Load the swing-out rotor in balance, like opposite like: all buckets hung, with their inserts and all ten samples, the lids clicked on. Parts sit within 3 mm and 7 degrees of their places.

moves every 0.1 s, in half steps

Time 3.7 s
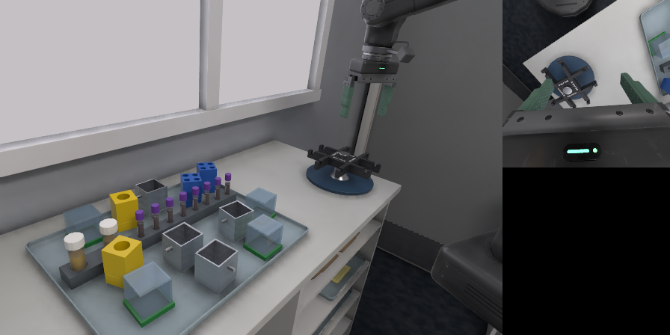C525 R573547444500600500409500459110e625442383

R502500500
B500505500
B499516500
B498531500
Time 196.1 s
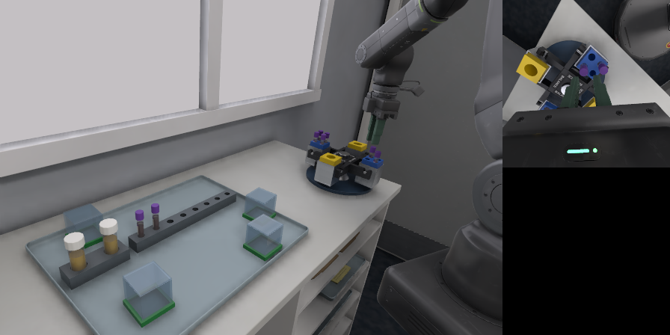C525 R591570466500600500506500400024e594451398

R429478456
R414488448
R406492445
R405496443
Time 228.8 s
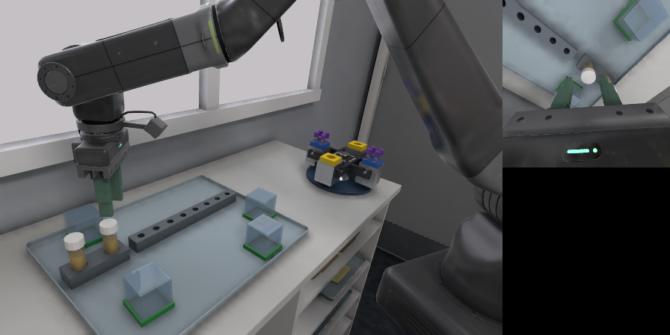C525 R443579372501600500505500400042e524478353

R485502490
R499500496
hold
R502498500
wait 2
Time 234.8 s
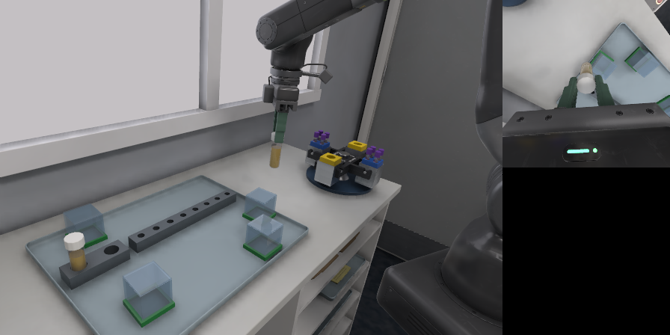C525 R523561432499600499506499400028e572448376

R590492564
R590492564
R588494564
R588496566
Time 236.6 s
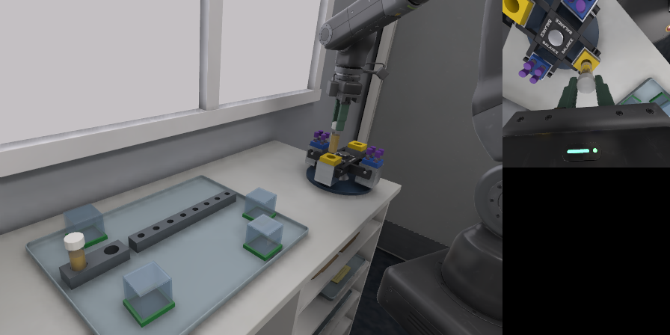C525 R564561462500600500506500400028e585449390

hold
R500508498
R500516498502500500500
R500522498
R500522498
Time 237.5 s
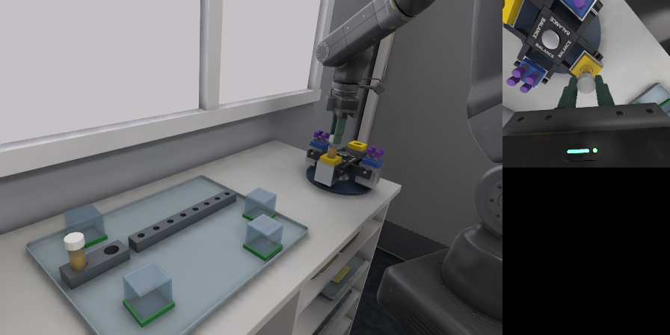C525 R564572462500600500506500400028e582452395

R500528498
R500522498
R502514498
R502506498
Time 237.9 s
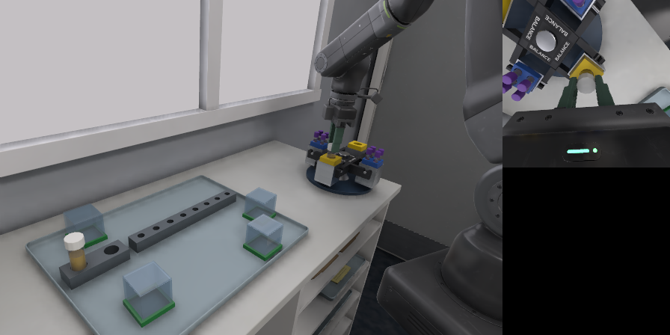C525 R564578462500600500506500400028e581454398

R500502498
hold
hold
R500500498500500502512
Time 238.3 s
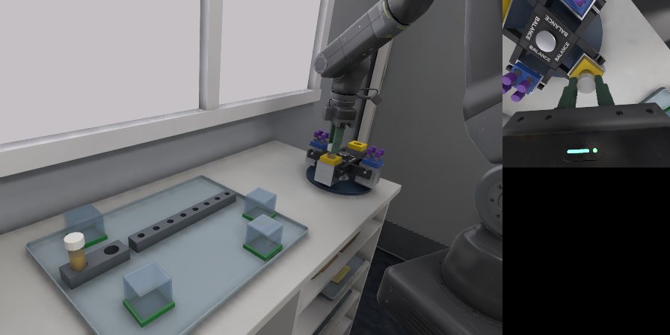C525 R564578462500600501506501400028e581454398

hold
hold
hold
hold
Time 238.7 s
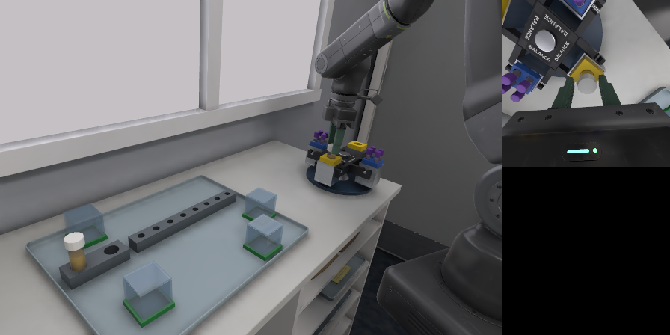C525 R564578462499600500506500400040e581454398

hold
hold
hold
hold
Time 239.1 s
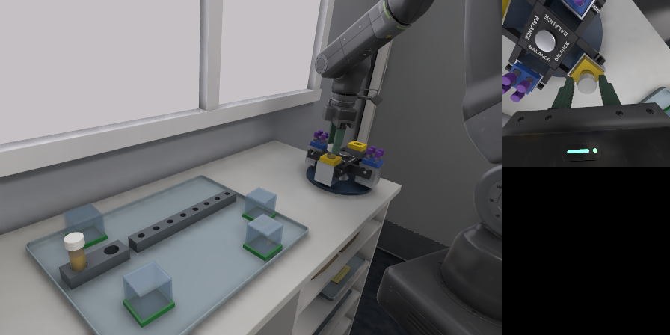C525 R564578462499600500506500400040e581454398

R502484498
R500468498
R493458491
R482460483500500500503
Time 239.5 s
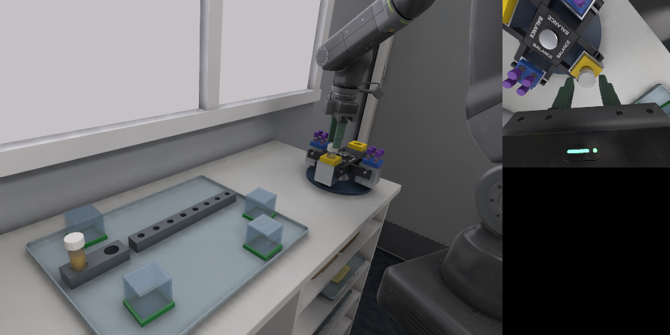C525 R563572462499600500505500400040e582452395

R460468466
R438478449500502500500
R424488437
R418492433500502500500
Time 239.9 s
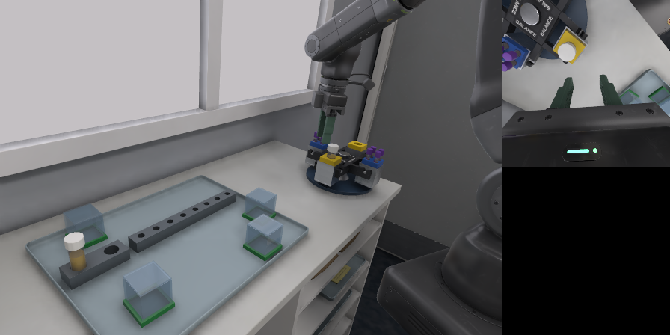C525 R551567452499600501505501400043e580449387

R416494432500504500500
R416498432
R416500430500504502500
R416500430500506502500
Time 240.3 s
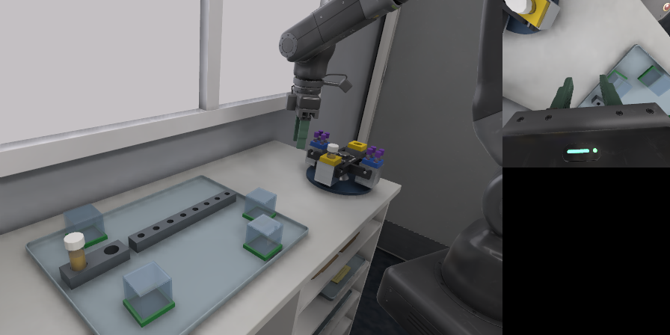C525 R533567438500600501502501400043e574449380

R416502432498506500500
R416504432498506500500
R416504432500506502500
R416502432500506502500
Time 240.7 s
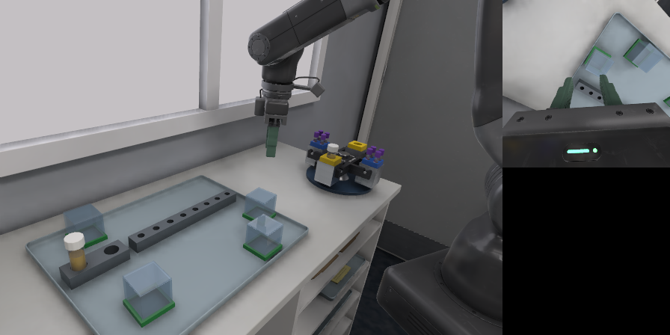C525 R514568423500600501497501400043e566450374

R418504433498506502500
R416506432498508500500
R416506432500508500500
R418506433500506502500
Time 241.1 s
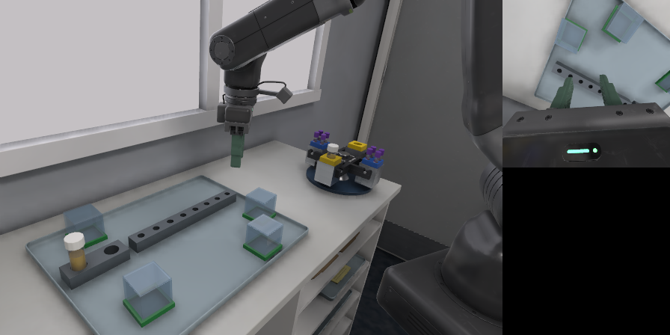C525 R495569409501600501492501400043e556454369

R418506433500506502500
R418508435500508502500
R418508433498508500500
R418508433498506500500
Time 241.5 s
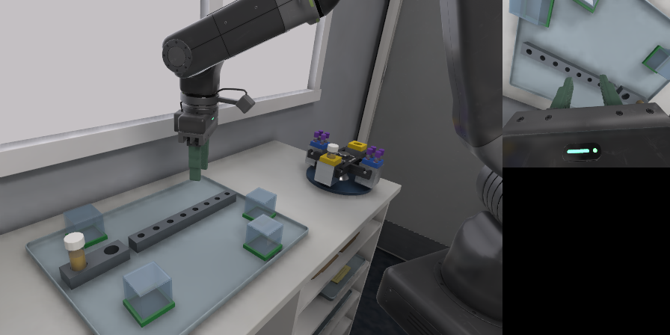C525 R476571394501600500486500401043e546459363

R416510432500506502500
R418510433500506502500
R418510435
R418510435500504502500
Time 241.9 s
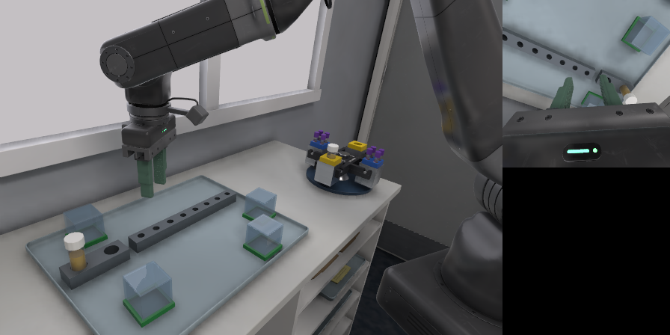C525 R458574380501600500482500402043e534468357

R418512433
R420514435500502500500
R425514440498502500500
R434514447498502502500
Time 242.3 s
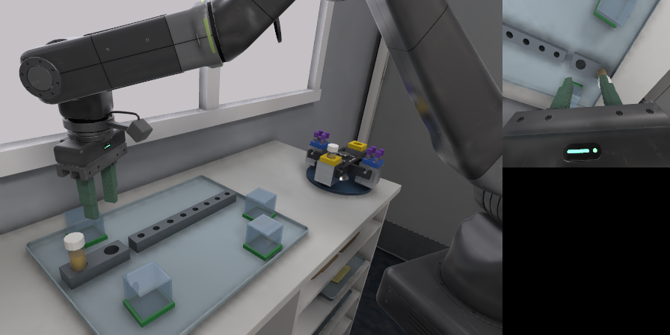C525 R440577366501600500480500402043e523480350

R453510459
R469508474
R485504488
hold
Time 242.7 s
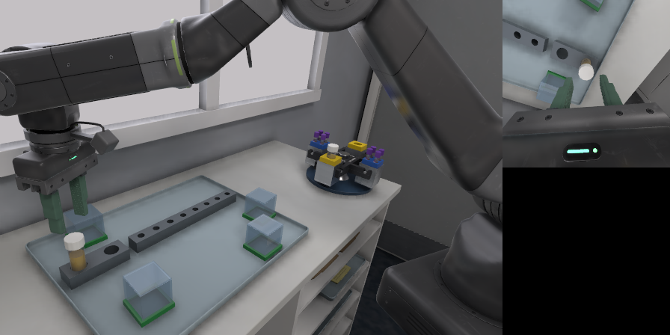C525 R432579359500600500480500402043e518487347

hold
hold
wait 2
R504498503
hold
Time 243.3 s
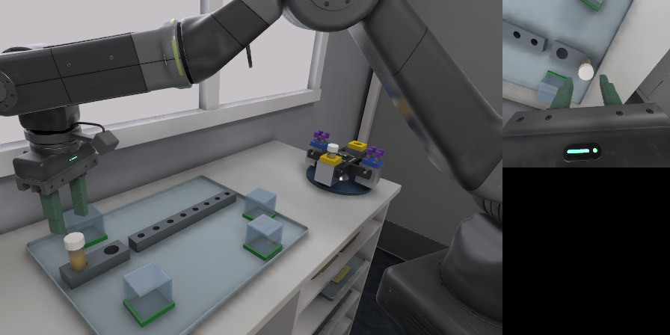C525 R432579360500600500480500402043e518487347

hold
hold
R504512499
R504526499
R502532498
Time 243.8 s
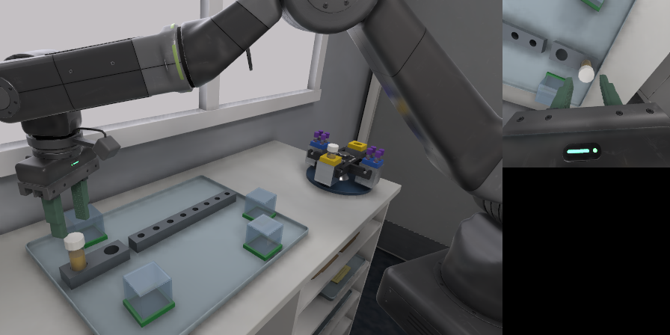C525 R432582360500600500480500402043e517487347

R502530500
R502526500
R504524501
R502518500
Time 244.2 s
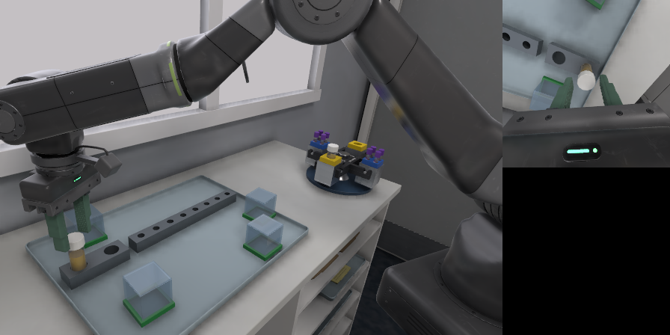C525 R432588360500600500480500402043e515490347

R502512500
hold
hold
R502498498500500500495
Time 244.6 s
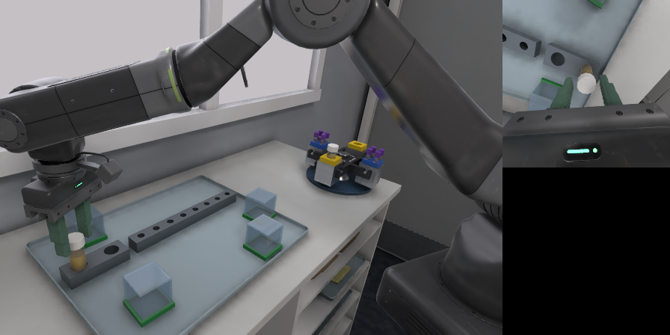C525 R432590360500600500480500402043e515491347

hold
hold
hold
R502498500500500500495
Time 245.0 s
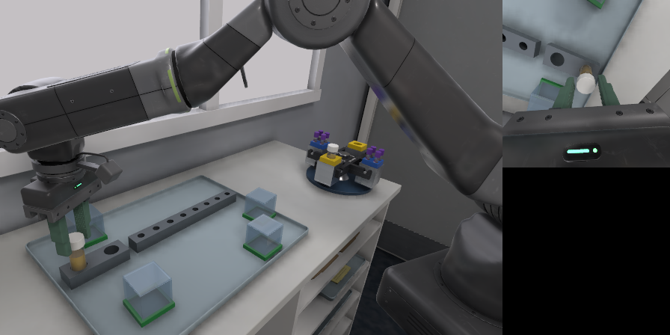C525 R432590359500600500480500402033e515491347

hold
R502498500500500500495
hold
R502498500500500500495
hold
R502498500500500500495
hold
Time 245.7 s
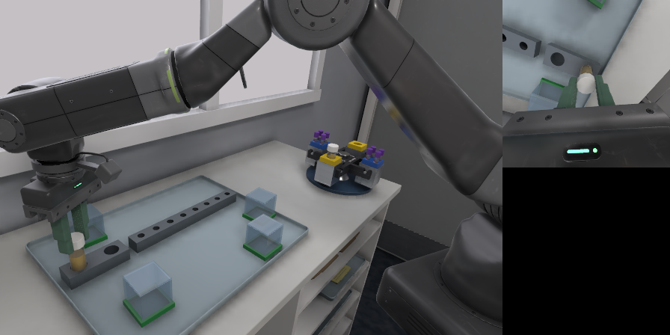C525 R432590360501600500480500402028e515491347

hold
R502482500
R504464501
R504448501
R508442503
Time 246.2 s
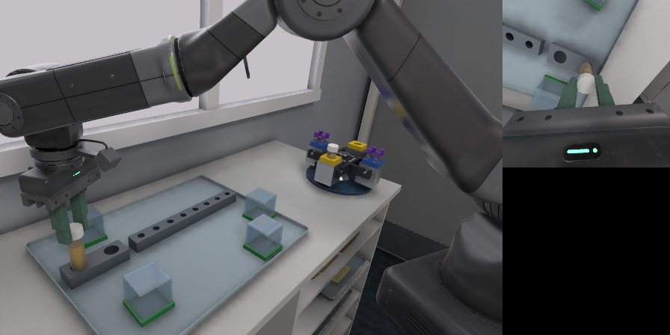C525 R432584360500600500480500402028e517488347

R526448520
R547456539
R565462555
R576464563
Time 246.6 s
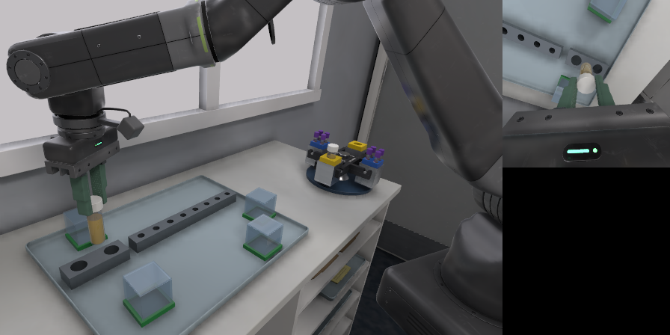C525 R441574367500600499480500402028e524478351

R582466567
R584468570
R586472570
R586474570
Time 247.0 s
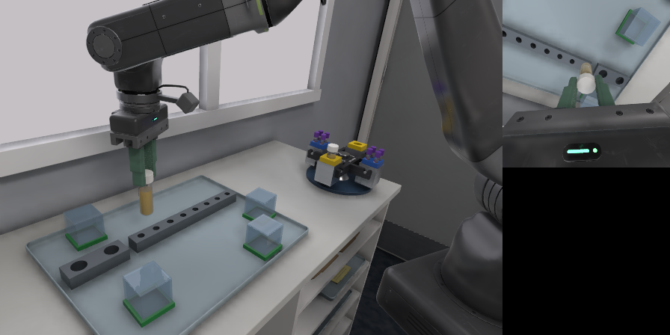C525 R459568382500600499480499402028e537465358

R584476570
R584476570
R586476570
R586478570
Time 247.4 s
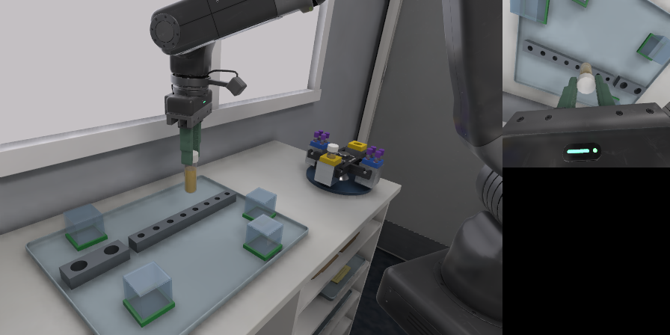C525 R477563397500600499480499402028e550457364

R586480570
R586480570
R586480570
R586482570
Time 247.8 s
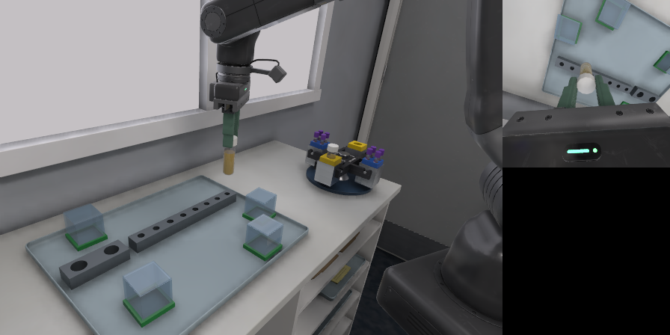C525 R495559413500600499480499402028e561451369

R586484570
R586484570
R586484570
R586486570
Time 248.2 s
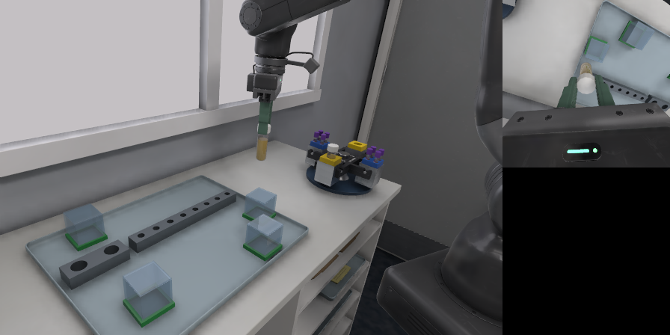C525 R514556428500600499480499402028e570448374

R586486570
R586488570
R586488570
R585490572
